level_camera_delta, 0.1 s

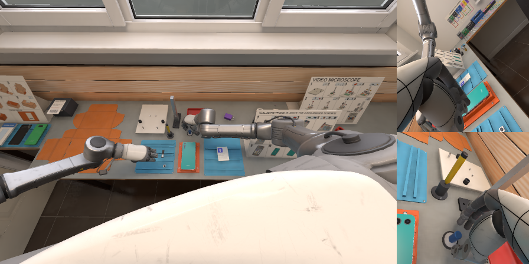R -53 787 466, 0 100 0, -83 0 56, 37, tips 14 24 134, 25 77 135, 7 78 135, -11 44 71. L -214 666 230, 31 94 16, -95 30 6, 0, tips 23 -48 87, 19 -52 135, 6 -47 80, -11 -44 71. Base. Head -18 60. Camera 829, 0 87 50, 100 0 0

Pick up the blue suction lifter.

R500504500t500500499i500500500m500500500r500500500 L500500500t500500500i500500500m500500500r500500500 B500500500 E501500
